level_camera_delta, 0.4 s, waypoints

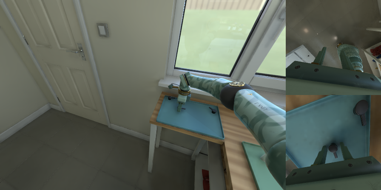R 242 534 569, 0 100 0, 39 0 92, 42. L -496 327 34, -1 100 0, 91 1 40, 46. Base. Head -24 37. Camera 553, 0 60 80, 100 0 0

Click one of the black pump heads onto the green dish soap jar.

R500500500500500500460 L500500500500500500500 B500500500 E500500
